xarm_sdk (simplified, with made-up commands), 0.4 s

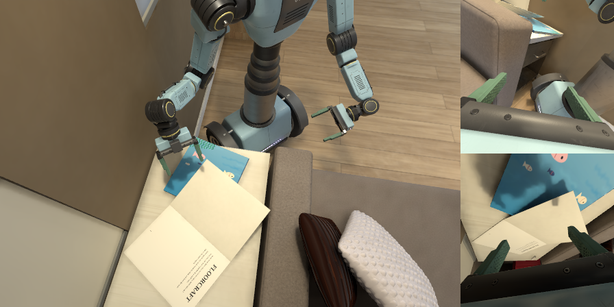R 199 -513 711, 54 -9 -84, 17 99 1, 110. L 325 68 577, -30 -91 -29, -95 28 11, 110. Camera 585 -574 1505, -37 24 -90, 58 82 -2
right.set_servo_cartesian([199.3, -513.1, 711.2, 179.5, 33.1, 169.9])
right.set_gripper_position(850)
left.set_servo_cartesian([325.4, 67.9, 576.6, 158.5, -71.9, -85.8])
left.set_gripper_position(850)

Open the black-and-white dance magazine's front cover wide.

right.set_servo_cartesian([212.1, -510.2, 723.4, 179.6, 33.0, 169.9])
left.set_servo_cartesian([325.4, 68.0, 576.4, 158.5, -71.9, -85.8])
